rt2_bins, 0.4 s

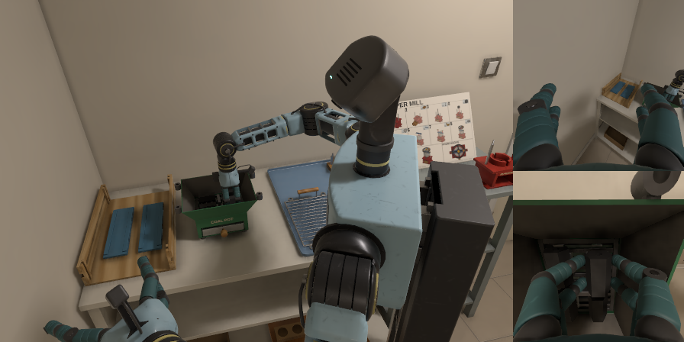R 502 -295 126, 0 0 -100, -50 87 0, 33, tips 19 -24 131, 19 24 131, -19 24 131, -19 -24 131. L 368 393 490, 88 -43 -21, -43 -90 7, 112, tips 19 66 131, 19 -66 131, -19 -66 131, -19 66 131. Base. Camera 52 622 897, 30 -79 -54, -95 -32 -6

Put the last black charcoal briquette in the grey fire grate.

0 128 127 125 128 128 128 214 128 128 128 128 128 128 128 128 128 128 128 128 128 128 128 128 128 128 0 128 128 128 128 128 128 128 128 128 128 128 128 128 128 128
